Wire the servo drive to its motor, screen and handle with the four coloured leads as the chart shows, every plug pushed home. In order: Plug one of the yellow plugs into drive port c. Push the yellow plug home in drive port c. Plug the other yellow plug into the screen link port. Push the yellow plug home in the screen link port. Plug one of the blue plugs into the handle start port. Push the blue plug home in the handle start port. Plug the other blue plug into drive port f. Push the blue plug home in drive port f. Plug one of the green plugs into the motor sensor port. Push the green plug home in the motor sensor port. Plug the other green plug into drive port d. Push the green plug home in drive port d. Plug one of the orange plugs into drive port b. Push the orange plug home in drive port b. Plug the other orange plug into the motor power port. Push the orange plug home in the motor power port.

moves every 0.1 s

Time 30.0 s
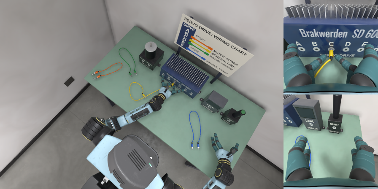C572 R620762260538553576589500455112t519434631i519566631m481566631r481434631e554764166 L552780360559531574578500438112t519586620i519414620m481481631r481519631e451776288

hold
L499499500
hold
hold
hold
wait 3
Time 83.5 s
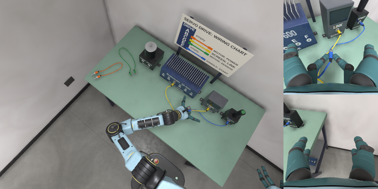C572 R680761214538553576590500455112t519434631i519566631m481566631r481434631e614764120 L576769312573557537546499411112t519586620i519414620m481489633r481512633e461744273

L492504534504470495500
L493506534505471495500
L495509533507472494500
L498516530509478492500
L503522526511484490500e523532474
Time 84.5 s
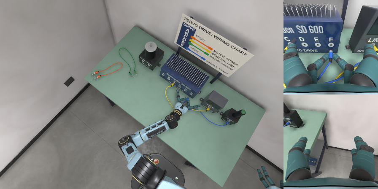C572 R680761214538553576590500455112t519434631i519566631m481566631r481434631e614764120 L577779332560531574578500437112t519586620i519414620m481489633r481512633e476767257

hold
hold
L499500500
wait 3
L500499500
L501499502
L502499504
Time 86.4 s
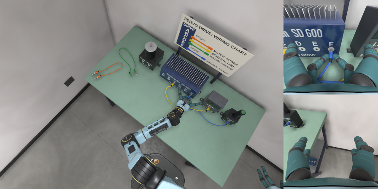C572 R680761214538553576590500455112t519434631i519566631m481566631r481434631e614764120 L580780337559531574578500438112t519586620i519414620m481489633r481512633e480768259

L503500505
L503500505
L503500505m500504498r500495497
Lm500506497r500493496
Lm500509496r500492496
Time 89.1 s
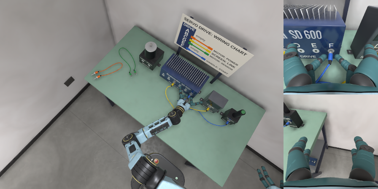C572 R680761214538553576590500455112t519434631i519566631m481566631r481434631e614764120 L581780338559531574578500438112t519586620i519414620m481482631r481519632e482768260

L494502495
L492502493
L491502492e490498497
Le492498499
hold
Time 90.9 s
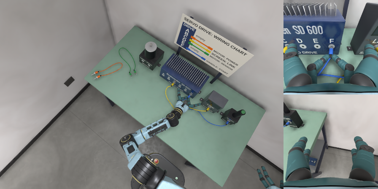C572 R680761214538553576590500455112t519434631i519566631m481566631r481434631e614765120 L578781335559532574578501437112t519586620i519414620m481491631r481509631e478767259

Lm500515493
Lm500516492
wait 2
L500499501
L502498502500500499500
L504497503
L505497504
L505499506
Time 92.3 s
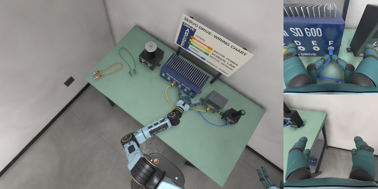C572 R680761214538553576590500455112t519434631i519566631m481566631r481434631e614765120 L580780337559532574578500437112t519586620i519414620m481491630r481509630e480767260

L504500507r500485493
L503500505
L501499503
L501499502
hold
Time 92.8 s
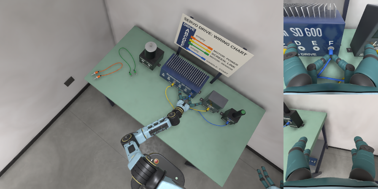C572 R680761214538553576590500455112t519434631i519566631m481566631r481434631e614765120 L580780337559532574578500437112t519586620i519414620m481491630r481509630e480767260

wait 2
Lm500492499r500508499
Lm500493499r500507499
Lr500507498
L500500501m500492499r500507499
Lm500495501r500506501
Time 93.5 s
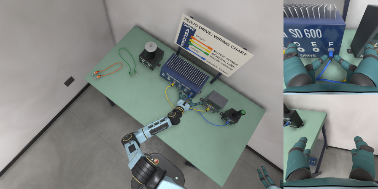C572 R680762215538553576590500455112t519434631i519566631m481566631r481434631e614765120 L581780338559531574578500437112t519586620i519414620m481484629r481517628e481767260

Lm500497502r500503502
Lr500500502
hold
hold
Lm500501500r500499501
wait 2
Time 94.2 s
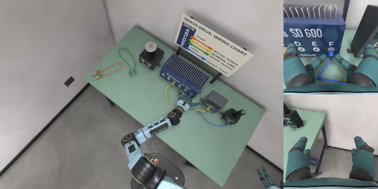C572 R680761214538553576590500455112t519434631i519566631m481566631r481434631e614765120 L580780337559531574578500437112t519586620i519414620m481482631r481519631e481767260

L497491497495500504500
L494482494490500508500
L488471490484500513500
L481464485480501516500e488468536
L465461481480502516500e476462531
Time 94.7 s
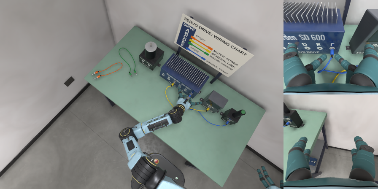C572 R680761214538553576590500455112t519434631i519566631m481566631r481434631e614765120 L576771334554551567578500438112t519586620i519414620m481482631r481518631e478761268

L449461478482504514500e461456522
L435465480485506512500e445450508
L430471483489509509500e438450493
L436483488497512503500e446476467
L444495493505513496500e458503444
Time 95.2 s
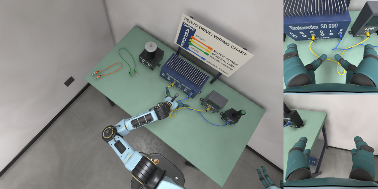C572 R680761214538553576590500456112t519434631i519566631m481566631r481434631e614764120 L551760327553567552570499429112t519586620i519414620m481482631r481518631e457744269

L452502498510511491500
L459504501511508489500
L471504502509504492500
L483503502506502495500
L492501501
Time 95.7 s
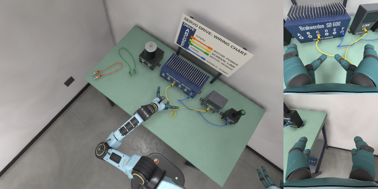C572 R680761214538553576590500456112t519434631i519566631m481566631r481434631e614764120 L539761328566553553563500422112t519586620i519414620m481482631r481518631e448750248

hold
hold
hold
hold
B500504500
B501510500
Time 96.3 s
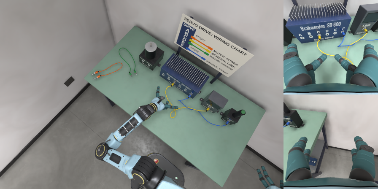C572 R680762215538553576590500455112t519434631i519566631m481566631r481434631e614764120 L538761328566553554563500422112t519586620i519414620m481482631r481518631e447750248

B501516500
B501522500
B501529500
B502535500
B502541500
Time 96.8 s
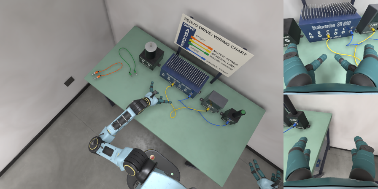C572 R669762225538553576590500456112t519434631i519566631m481566631r481434631e604764129 L527761338566553554563500422112t519586620i519414620m481482631r481518631e438750256

B503546500
B503550499
B503555499
L499500500 B503559500
B503563500
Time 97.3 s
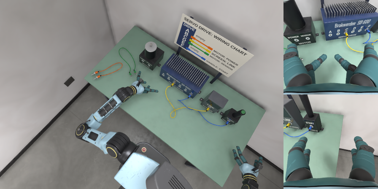C572 R648762244538553576590500455112t519434631i519566631m481566631r481434631e584764147 L506761357566553553563500422112t519586620i519414620m481482631r481518631e418750275

B503565500
B504568500
B504570500
B504571500
B504571500
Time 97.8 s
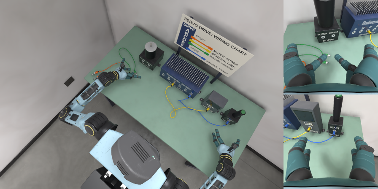C572 R620761269538553576589500455112t519434631i519566631m481566631r481434631e557764172 L478761382566553553563500422112t519586620i519414620m481482631r481518631e391750299

B504571500
B504570500
B503569500
B503567499
B503565499
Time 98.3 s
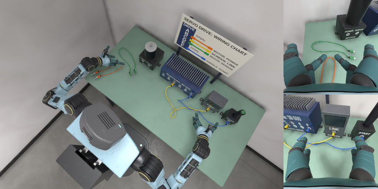C572 R593761293538553576589500455112t519434631i519566631m481566631r481434631e529764196 L451761407566553553563500422112t519586620i519414620m481482631r481518631e363750324

B504562500
B503558500
B503554500
B503550500
B503545500
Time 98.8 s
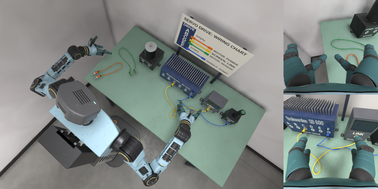C572 R571761313538553576589500455112t519434631i519566631m481566631r481434631e507764217 L430761427566553553563500422112t519586620i519414620m481482631r481518631e341750345

B502539500
B501533500
B501527500
B501521500
B501515500
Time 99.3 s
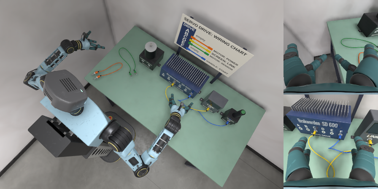C572 R560761323538553576589500455112t519434631i519566631m481566631r481434631e495764228 L418761437566553553563500422112t519586620i519414620m481482631r481518631e329750356

B501508500
hold
hold
hold
hold
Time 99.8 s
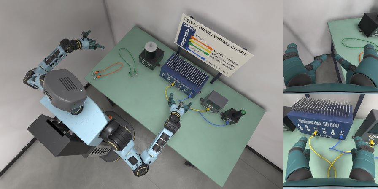C572 R560762324538553576589500455112t519434631i519566631m481566631r481434631e493764229 L418761437566553553563500422112t519586620i519414620m481482631r481518631e327750357

hold
Lt500496503i500504502
Lt500485509i500513508
Lt500481509i500512507
Lt500481508i500515508
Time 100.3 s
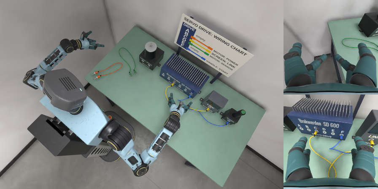C572 R559761324538553576589500455112t519434631i519566631m481566631r481434631e493764229 L418761438566553553563500422112t519571629i519424627m481482631r481518631e327750357

Lt500484504i500511505
Lt500485503i500509504
Lt500486501i500507502
Lt500487500i500506502
Lt500490499i500505501
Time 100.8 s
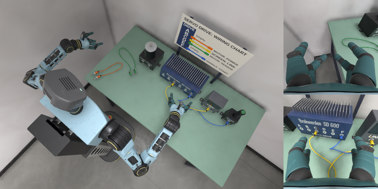C572 R559761324538553576589500455112t519434631i519566631m481566631r481434631e493764229 L418761438566553553563500422096t519548632i519436631m481482631r481518631e327750357

Li500505501
Li500505500
Li500505500
Li500505500
Li500506500
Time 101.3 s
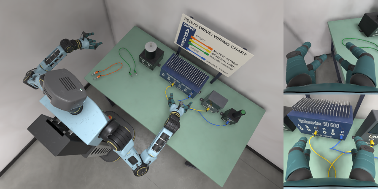C572 R559761324538553576589500455112t519434631i519566631m481566631r481434631e493764229 L418761438566553553563500422084t519544631i519444632m481482631r481518631e327750357

L502498499498501502500i500506500
L505497498494502507500i500506500
L515494490494508508500i500506500
L529492476497517504500i500506499
L541490464501526498500i500506499
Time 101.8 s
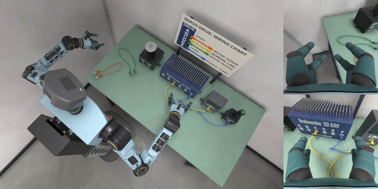C572 R559761324538553576589500455112t519434631i519566631m481566631r481434631e493764229 L424760433568560543553500416076t519544631i519452632m481482631r481518631e327746364

L547489457503531493500
L549490456504533491500
L550492458503534491500
L549496461502534491500
L548499465501534492500
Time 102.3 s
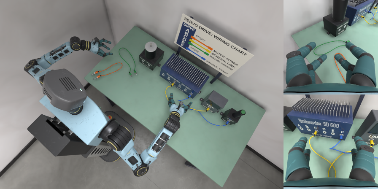C572 R559761324538553576589500455112t519434631i519566631m481566631r481434631e493764229 L445757415586551509510500400072t519544631i519456631m481482631r481518631e331743373

L547504469500534493500
L547507472499535495500
L547511475499535497500
L547514477500536498500
L546517479500535499500
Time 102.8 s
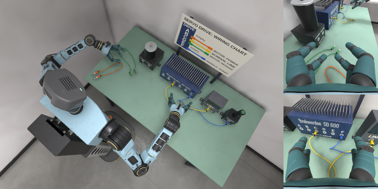C572 R559761324538553576589500455112t519434631i519566631m481566631r481434631e493764229 L464762404582546466462499408072t519544631i519456631m481482631r481518631e350750385

L546519481501535500500
L545521482501535500500
L545524482501534500500
L540530483499530498500
L532539485495523495500
